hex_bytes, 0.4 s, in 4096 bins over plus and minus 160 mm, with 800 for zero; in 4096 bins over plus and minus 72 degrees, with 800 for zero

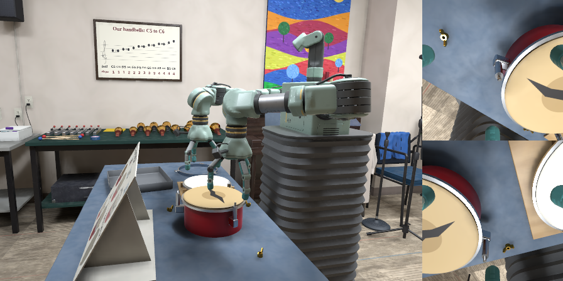R -37 285 1081, 1 100 -1, 61 0 79, 120, tips 0 -68 147, 59 34 147, -59 34 147. L 72 284 813, 0 100 0, -99 0 14, 120, tips 0 68 147, 59 -34 146, -59 -34 146. Base. Camera 462, 0 18 98, 100 -2 0

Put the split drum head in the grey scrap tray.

7E17E48057FD80380027D8008008008008008008008008008297F48117FE7FB800280800800800800800800800800800800803801
